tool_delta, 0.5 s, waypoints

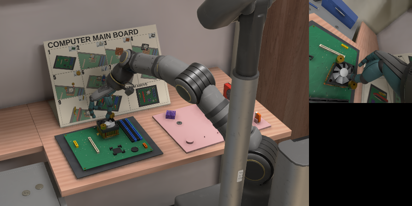R -166 886 1363, 1 100 -1, -100 1 -7, 19, tips 16 18 104, 12 62 106, 6 37 62. Base. Camera 1831, 1 52 85, 100 -1 0

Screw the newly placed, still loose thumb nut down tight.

R485483501500499499501t493499500i500500500m500500500 B500500500
